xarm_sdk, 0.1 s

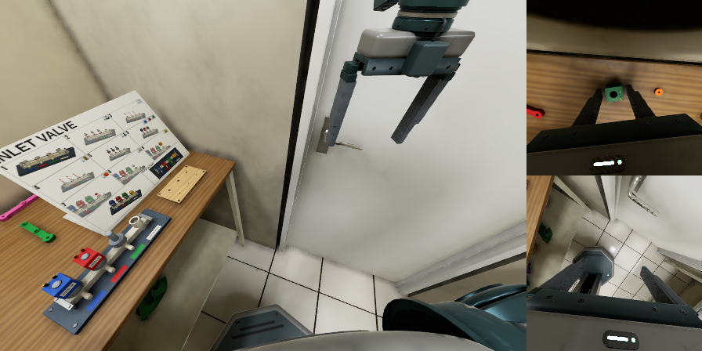R 391 -267 316, 0 0 -100, -12 -99 0, 128. L 248 912 24, 0 -1 -100, 95 -30 0, 58. Base. Camera 132 -12 513, 69 -12 -72, -18 -98 0
right.set_servo_cartesian([391.2, -266.5, 315.6, 179.8, -0.1, -6.9])
right.set_gripper_position(850)
left.set_servo_cartesian([248.3, 912.2, 24.3, -179.9, 0.3, 72.6])
left.set_gripper_position(384)
base.move(0.0, 0.0, 0.0)

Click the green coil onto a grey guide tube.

right.set_servo_cartesian([391.1, -266.7, 315.6, 179.8, -0.1, -6.9])
left.set_servo_cartesian([248.6, 912.1, 24.3, -179.9, 0.1, 72.6])
